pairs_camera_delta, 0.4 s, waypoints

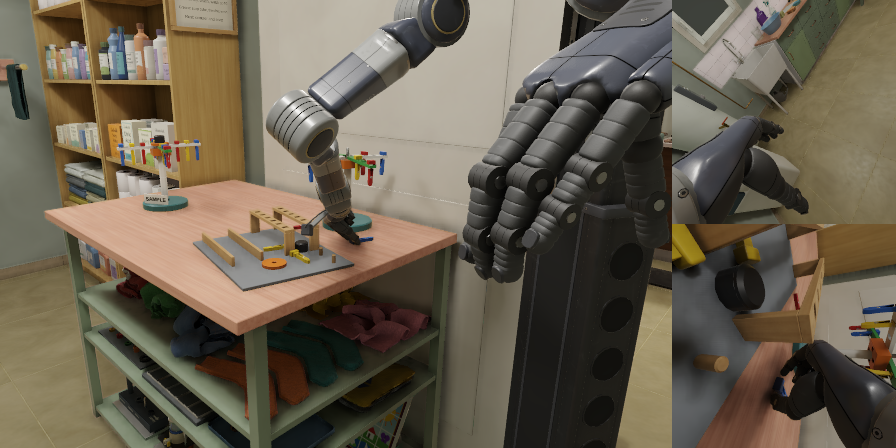R 40 38 1283, 55 64 54, -51 -25 82, 17, tips 15 24 125, 15 69 125, 7 44 74, -10 40 66, -21 39 60. L 134 7 280, 0 96 29, 96 -8 26, 96, tips 15 12 123, 21 -106 124, 4 -106 125, -13 -107 122, -28 -104 102. Base. Camera 1215, 0 -96 -28

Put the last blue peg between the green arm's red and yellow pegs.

R: position x=+0 y=+0 z=+0 grip=-10 thumb thumb_x=+0 thumb_y=+7 thumb_z=+0 index index_x=+0 index_y=-6 index_z=+0 middle middle_x=+0 middle_y=+0 middle_z=+0 ring ring_x=+0 ring_y=+0 ring_z=+0 little little_x=+0 little_y=+0 little_z=+0 | L: position x=+0 y=+0 z=+0 rotation rx=+0.0 ry=+0.0 rz=+0.0 | base forward=+0 left=+0 turn_left=+0.0
